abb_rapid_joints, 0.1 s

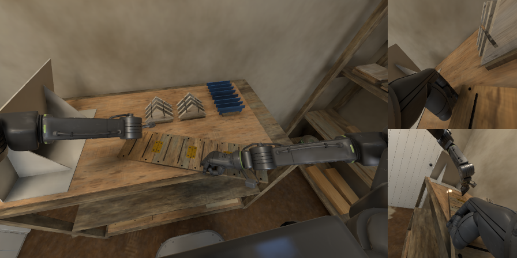R joints 79 70 -122 131 26 0 52, 337 -96 21, -6 50 -86, 56 73 38, 0, tips 18 37 68, 15 40 104, 5 36 62, -8 34 56, -19 33 50. L joints 94 31 -122 101 38 -81 114, 575 192 25, 14 21 -97, -86 -46 -22, 0, tips 17 -37 68, 15 -36 103, 5 -36 62, -8 -34 56, -19 -32 50. Torso joints 723. Base. Head -11 50. Camera 129 -15 529, 63 -12 -77, -19 -98 0
T_ROB_R: MoveAbsJ [78.7,69.5,-121.6,130.5,26.0,0.5,51.8], vmax, fine, tool0;
T_ROB_R: g_MoveTo 0.0;
T_ROB_R: Set_thumb [17.9,37.0,67.5];
T_ROB_R: Set_index [14.5,39.7,104.3];
T_ROB_R: Set_middle [5.2,36.5,62.2];
T_ROB_R: Set_ring [-8.1,33.5,55.9];
T_ROB_R: Set_little [-18.9,32.6,50.1];
T_ROB_L: MoveAbsJ [93.6,31.2,-122.1,101.3,38.1,-81.4,114.1], vmax, fine, tool0;
T_ROB_L: g_MoveTo 0.0;
T_ROB_L: Set_thumb [17.4,-37.2,67.7];
T_ROB_L: Set_index [15.3,-35.7,102.8];
T_ROB_L: Set_middle [4.9,-36.1,62.2];
T_ROB_L: Set_ring [-8.3,-33.9,55.8];
T_ROB_L: Set_little [-18.8,-32.4,50.0];
Set_torso [723.1];
Set_base [0.0,0.0,0.0];
Set_head [-11.0,50.0];

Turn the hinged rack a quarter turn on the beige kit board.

T_ROB_R: MoveAbsJ [102.4,72.2,-146.5,125.4,19.3,13.5,60.1], vmax, fine, tool0;
T_ROB_R: Set_thumb [17.8,37.1,67.8];
T_ROB_R: Set_index [13.7,40.5,105.0];
T_ROB_R: Set_middle [5.2,36.5,62.1];
T_ROB_R: Set_ring [-7.9,33.3,56.6];
T_ROB_R: Set_little [-18.8,32.6,50.0];
T_ROB_L: MoveAbsJ [94.9,28.7,-123.3,105.4,37.4,-81.0,114.2], vmax, fine, tool0;
T_ROB_L: Set_thumb [18.2,-36.9,67.6];
T_ROB_L: Set_index [15.9,-32.7,101.4];
T_ROB_L: Set_middle [4.9,-36.1,62.1];
T_ROB_L: Set_ring [-8.4,-33.9,55.8];
T_ROB_L: Set_little [-18.8,-32.4,49.9];
Set_torso [721.6];
Set_base [-0.1,-0.3,0.0];
